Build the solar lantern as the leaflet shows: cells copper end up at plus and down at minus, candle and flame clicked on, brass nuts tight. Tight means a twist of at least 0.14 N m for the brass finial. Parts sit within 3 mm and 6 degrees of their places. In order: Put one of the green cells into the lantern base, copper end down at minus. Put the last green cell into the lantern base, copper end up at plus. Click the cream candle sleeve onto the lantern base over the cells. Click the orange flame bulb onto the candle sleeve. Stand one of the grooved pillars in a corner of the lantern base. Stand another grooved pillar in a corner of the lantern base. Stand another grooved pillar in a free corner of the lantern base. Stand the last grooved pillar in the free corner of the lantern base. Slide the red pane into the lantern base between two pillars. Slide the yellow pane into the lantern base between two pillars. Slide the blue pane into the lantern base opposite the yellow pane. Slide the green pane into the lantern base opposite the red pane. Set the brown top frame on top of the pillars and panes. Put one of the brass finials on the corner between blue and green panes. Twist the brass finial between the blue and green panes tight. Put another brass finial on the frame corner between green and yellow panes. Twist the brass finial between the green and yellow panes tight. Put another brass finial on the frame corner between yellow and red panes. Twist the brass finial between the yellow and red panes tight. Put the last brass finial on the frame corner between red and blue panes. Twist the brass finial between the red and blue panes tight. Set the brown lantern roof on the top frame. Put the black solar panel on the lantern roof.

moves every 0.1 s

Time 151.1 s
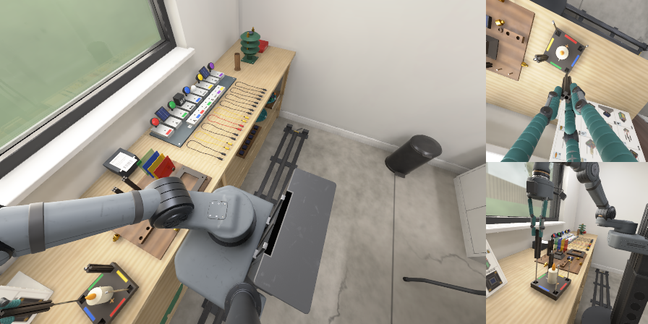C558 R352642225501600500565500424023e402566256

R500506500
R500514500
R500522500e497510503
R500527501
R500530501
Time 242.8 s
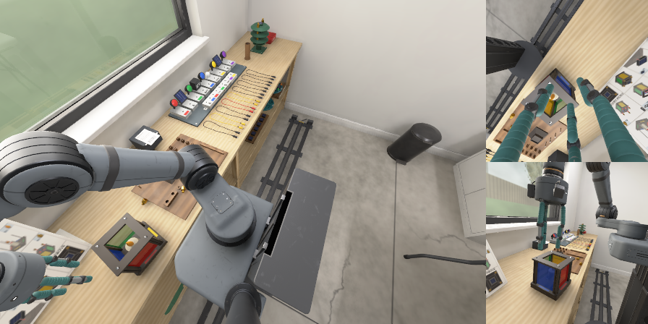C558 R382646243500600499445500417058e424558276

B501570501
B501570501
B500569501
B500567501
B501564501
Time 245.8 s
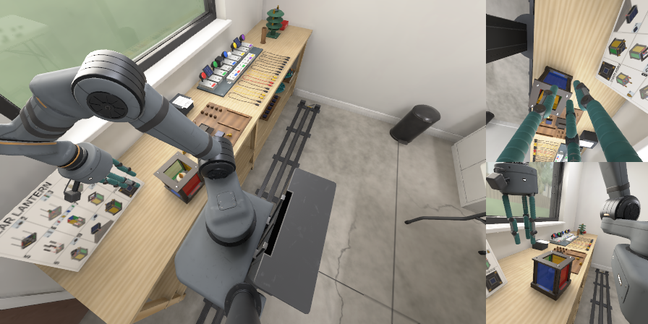C558 R398643315511598516415517450040e444548314

R514512558506510499500e506506520
R513513557506509500500e504507520
R513515557506509500500
R513517557506510500500
R513519556506510500500
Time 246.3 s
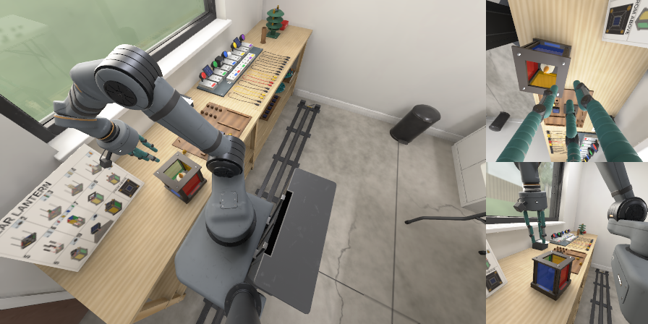C558 R406651350516596523407522471040e446551326

R512522555506510501500
R512525554506509501500
R512529552507509501500
R511533549507509501500
R509538544507509501500e490531524
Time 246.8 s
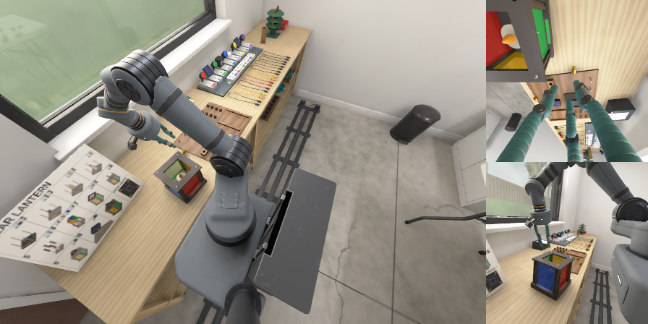C558 R413666379520593530403524491040e442561340

R508543539507509502500
R505544529506508502500
R503542518505507502500
R500532509505505502500
R499521503
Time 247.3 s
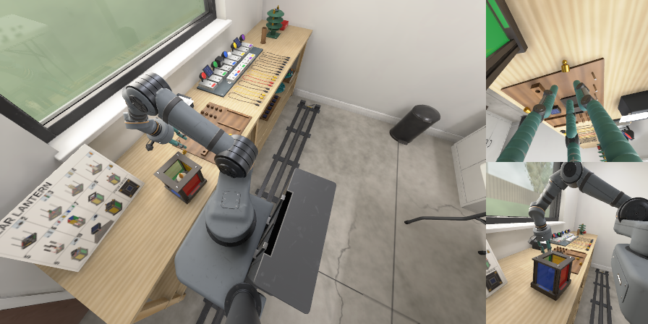C558 R417688393524590535403523508040e436579349

R498510500502501501500
R499504499
R499501499
hold
hold
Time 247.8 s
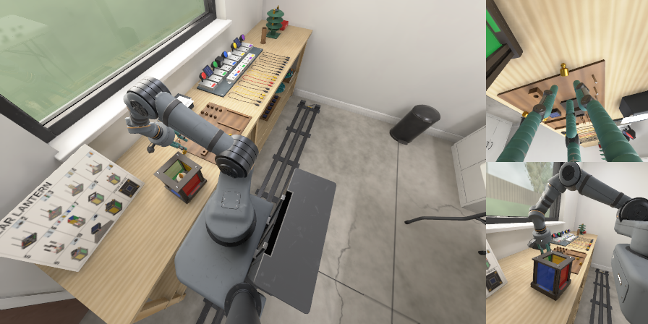C558 R416691393524590537403522509040e435581349

R499507500500501500500
R498516500501503499500
R498524499502504499500
R498528499502503500500
R500523500501502500500
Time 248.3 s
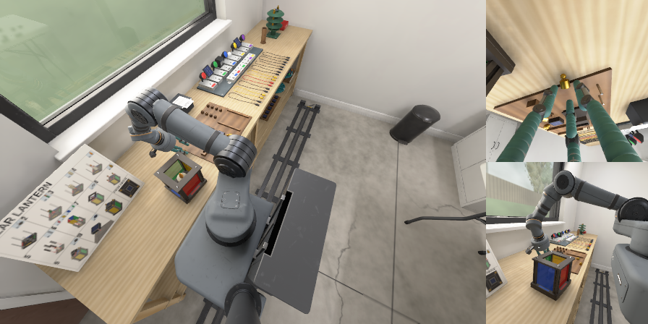C558 R416701393527589537404523515040e431589350

R500516500
R500508500
hold
hold
hold
hold
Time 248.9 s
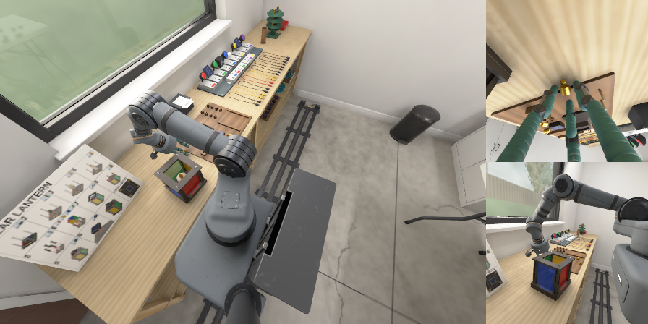C558 R415704393526589538404522515040e429593350

R502502500499500499460
hold
R501501501
hold
hold
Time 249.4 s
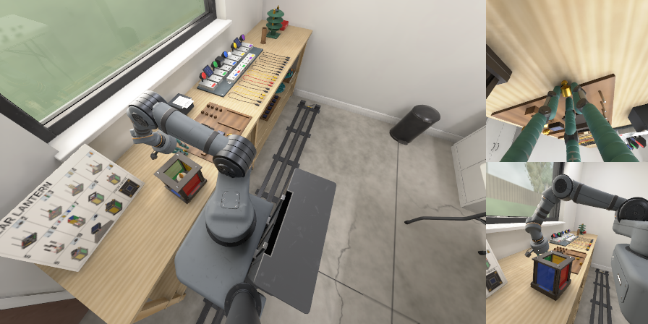C558 R415705393527589537404523515026e429593350

hold
hold
hold
hold
hold
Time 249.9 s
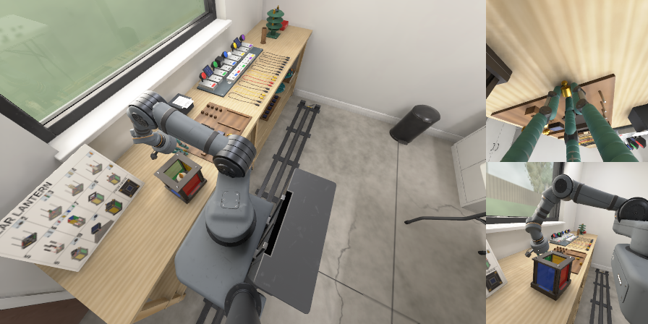C558 R415705393526589537404523515025e429593350

R502494501
R502488501500501500500
R499481499497504504500
R494478494494507508500
R487482486490512513500
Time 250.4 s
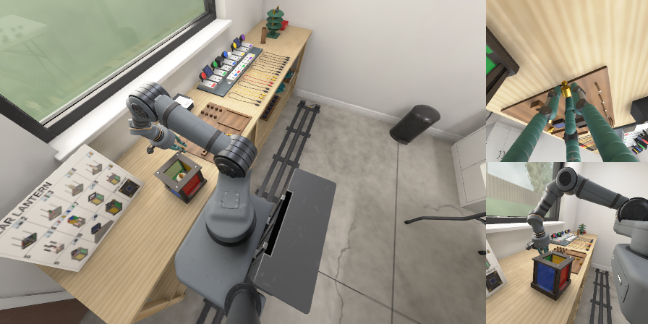C558 R414697391522593530404516521025e433586351

R479489478486516516500
R476500477484517516500
R477510479484515515500
R485513487488511511500
R493511494492508507500
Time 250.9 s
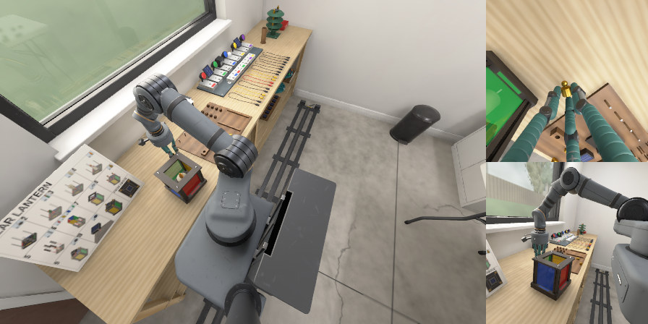C558 R404699381502600503410501544025e437583356

R498506498496504504500
R499502500
hold
hold
hold
R500504499499502500500
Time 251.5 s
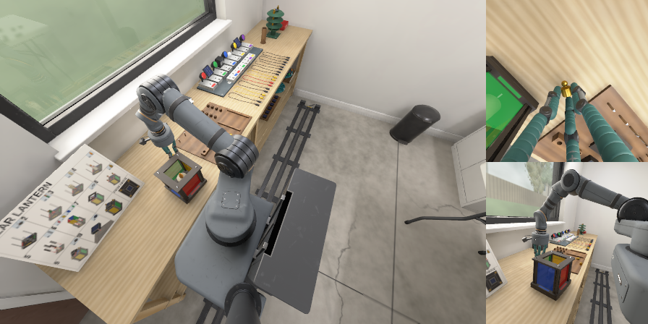C558 R403700381500600500411500546024e438584358

R499509499499503500500
R499511499
R499510500
R500508500e501508500
R500506500
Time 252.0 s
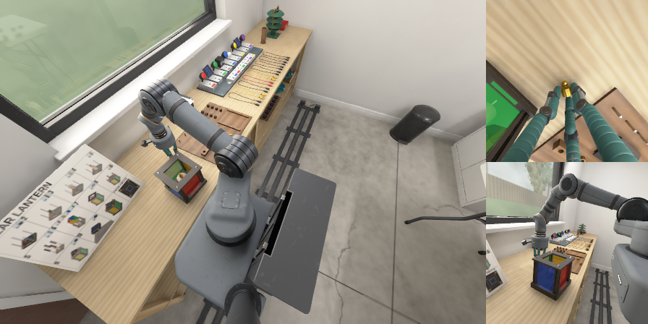C558 R403705381500600499413500549024e437589359

hold
hold
hold
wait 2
R501501500
hold
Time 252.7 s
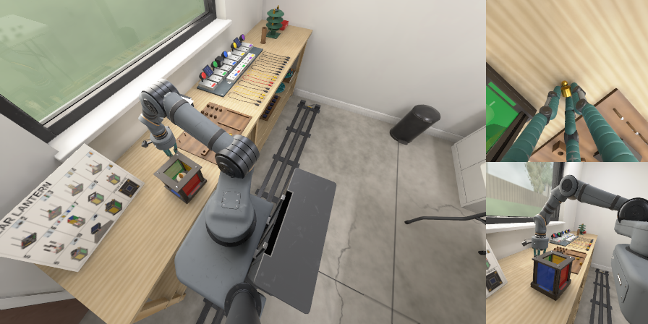C558 R403706381500600499413500549024e437589359

hold
hold
R500499500500500500514
hold
hold
hold
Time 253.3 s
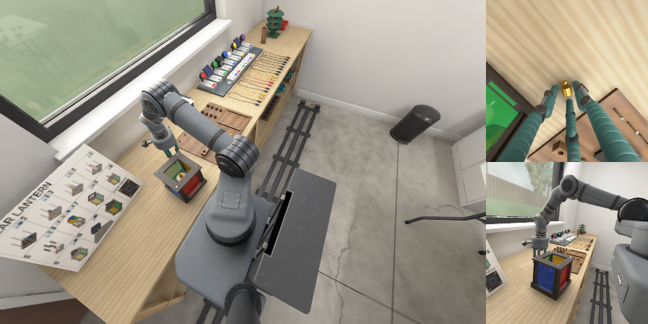C558 R403706381500600499413500549039e437589359

hold
hold
hold
hold
R500494500
R500487500
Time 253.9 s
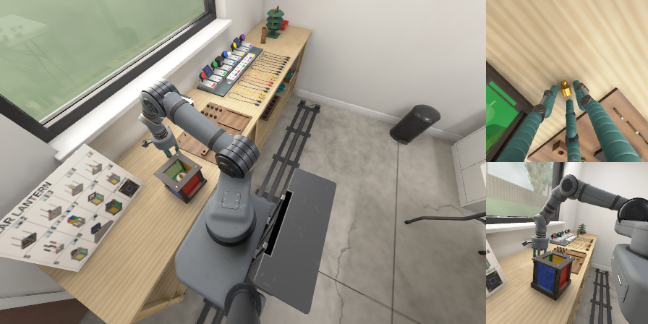C558 R403705381500600499413500549039e438588359

R500483499500497500500
R499483499500491500500
R498487499500479500500
R497491498500467500500
R495492497500459500500
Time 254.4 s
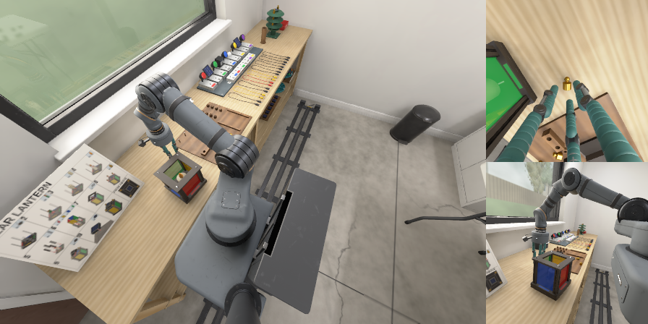C558 R403698380500600500404500527039e439583357

R494491497500457500500
R494491497500459500500
R495492497500463500500
R497495498500473500500
R498497499500484500500e500501499
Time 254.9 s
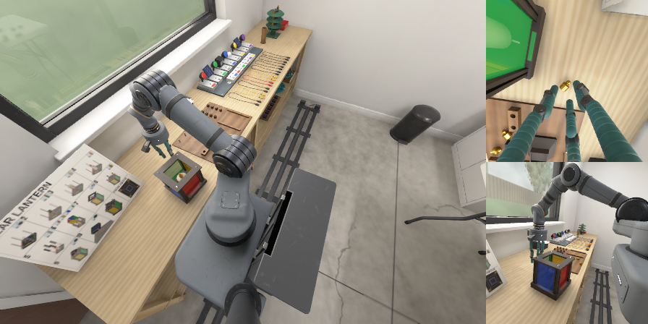C558 R400693379499600500412500452039e438579356

R499499499500492499500
hold
hold
hold
hold
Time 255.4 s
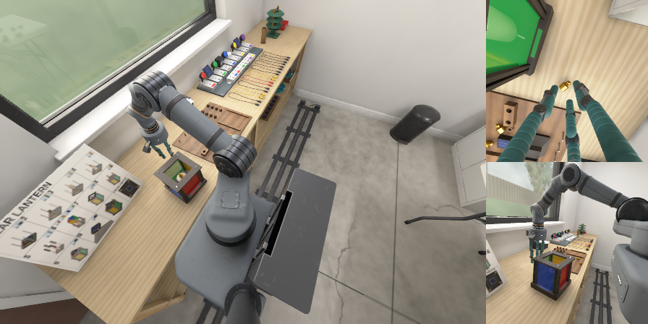C558 R400693378500600500416500446039e437580355

R500506500
R499514499
R499523499
R499527500
R500523500
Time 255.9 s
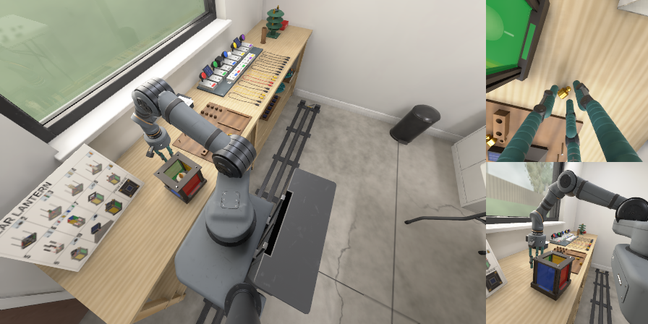C558 R400702378501600500416500446039e435586357

R500515500500500501500
R500507499
R500502499
hold
hold
R500500500500500500461
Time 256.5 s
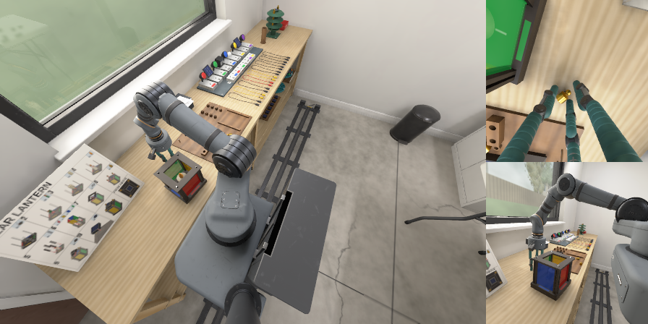C558 R399706378500600500416500446039e434589357

hold
hold
hold
hold
hold
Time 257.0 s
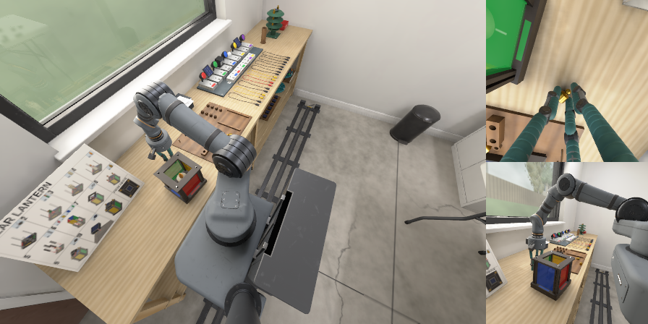C558 R399706378500600500416500446025e434589357

hold
hold
hold
hold
hold
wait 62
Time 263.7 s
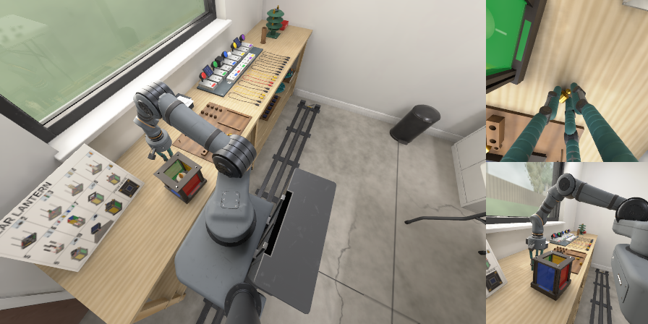C558 R399706378500600500416500446025e434589357

R500493500
R500484501501498499500
R501476501504487496500
R502472499508474492500
R502468498510465487500e490481476
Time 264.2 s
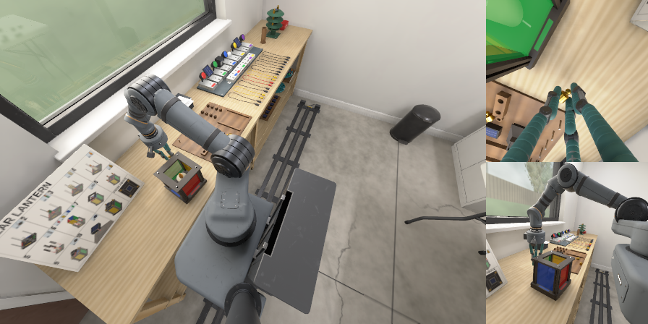C558 R400695378506599509433511426025e434582353

R502466496511460483500
R503466494510458481500
R504467492509458478500
R505468489507460475500
R505469486506461473500
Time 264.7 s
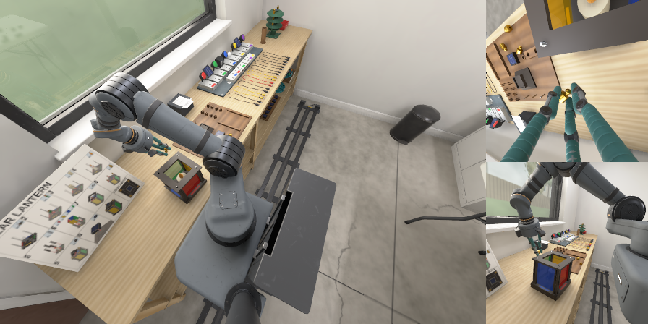C558 R402677374525590536511535407025e426572338

R505470483504462470500
R506472480503464468500
R507474477501466466500
R508477475500468464500
R508479474498470462500
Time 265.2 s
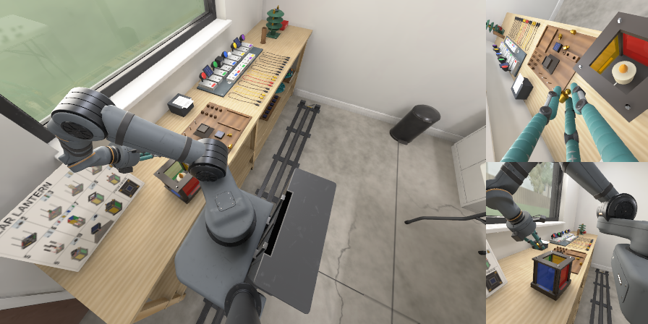C558 R406663362542568561579506439025e415568319

R508481472497473461500e475511463
R508484470496476460500
R509487470495478458500
R509490469494480457500
R508492468493483456500
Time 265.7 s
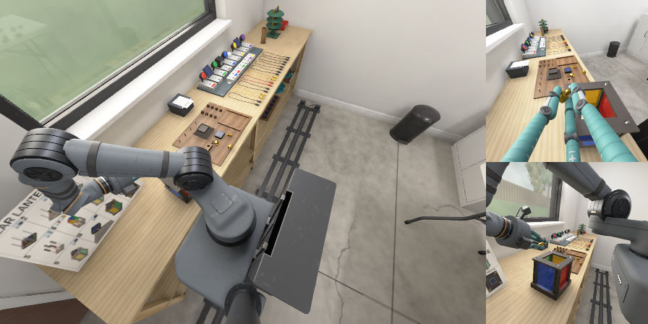C558 R411656346553537577574437479025e401576298

R508495468493487456500
R508499469492490456500
R507505472492493458500
R506508478493495463500
R504509487494498473500
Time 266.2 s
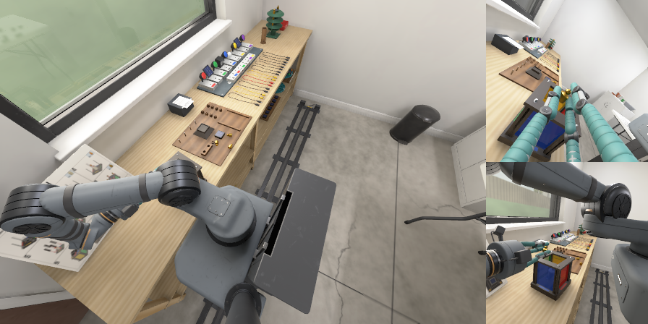C558 R414657331556504583511401497025e387595277

R502507495496500484500
R501504499498500493500
R500502500
hold
R500500500500500500500
hold
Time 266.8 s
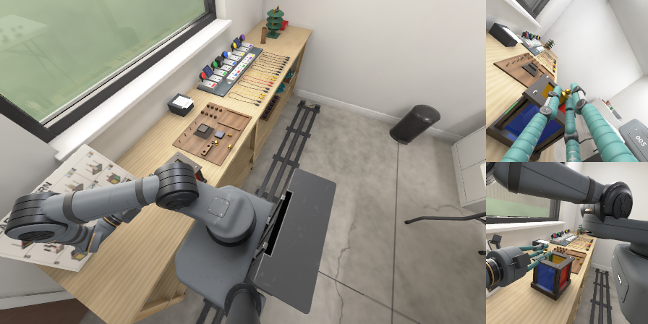C558 R414659330557500582500400500025e385601274

hold
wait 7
R499505500501500502500
R498510501503500505500
R497513501504500505500
R498514501502501504500
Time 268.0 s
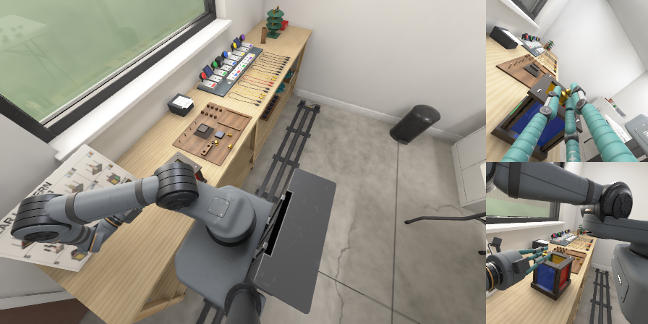C558 R414662331557500582506400496025e385605275

R499512500501500502500
R500508500500500501500
R500504500
hold
hold
hold
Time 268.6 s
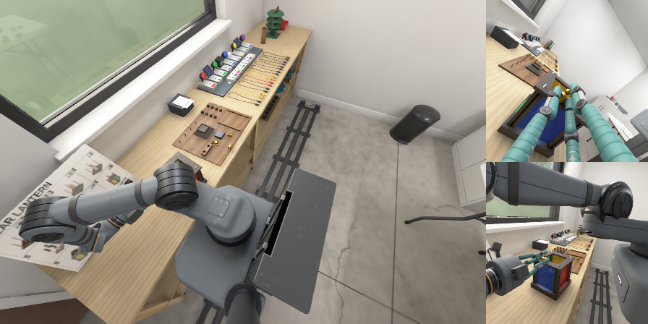C558 R413666331557500582507400495025e384609275

R500501500500500500515
hold
hold
hold
hold
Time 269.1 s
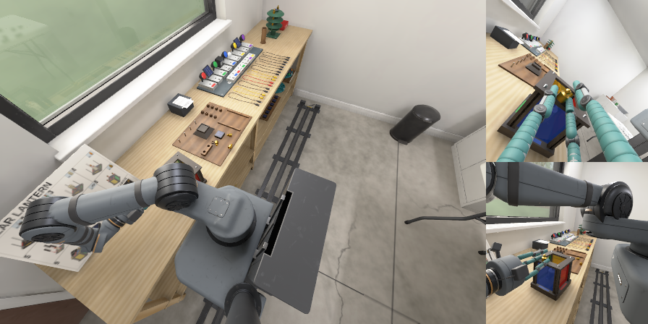C558 R413666331557500582507400495038e384609275

hold
R500494500
R500487500e506487503
R500478500
R501472501498500503497
